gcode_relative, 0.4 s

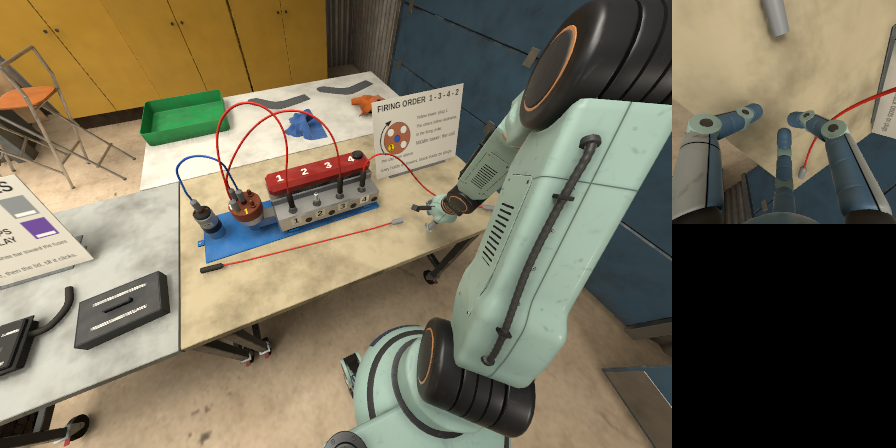R 367 -296 70, 36 -22 -91, 54 -74 40, 26, tips 0 -36 146, 12 6 147, -11 7 147. Base. Head -20 55. Camera 38 185 697, 54 -20 -82, -34 -94 0

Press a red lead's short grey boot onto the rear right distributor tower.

G91 G1 X-44.5 Y-57.5 Z-3.5 A-7.2 B12.3 C3.9 S25.9
